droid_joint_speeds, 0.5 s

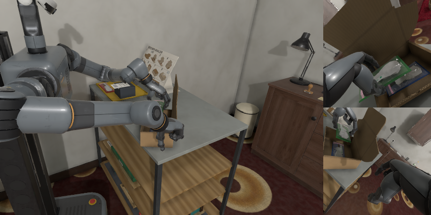R joints 9 108 -22 134 78 -25 24, 510 -271 967, 12 8 -99, 85 50 14, 39, tips 17 8 124, 27 84 125, 6 44 75, -13 40 67. L joints 41 45 -46 126 34 -87 54, 536 59 948, 0 0 -100, -96 27 0, 57, tips 16 -10 123, 27 -83 125, 6 -84 125, -14 -43 56. Torso joints 619. Base. Camera 307 -894 1447, 23 86 -46, 97 -23 5

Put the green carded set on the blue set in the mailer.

[0.00, 0.00, 0.00, 0.00, 0.00, 0.00, 0.00, 0.59, 0.000, 0.000, 0.000, 0.000, 0.000, 0.000, 0.000, 0.000, 0.000, 0.000, 0.000, 0.000, 0.13, -0.23, -0.18, -0.07, -0.13, -0.12, 0.15, 0.56, 0.000, 0.000, 0.000, 0.000, 0.000, 0.000, 0.000, 0.000, 0.000, 0.000, 0.000, 0.000, 0.000, 0.000, 0.000, 0.000]
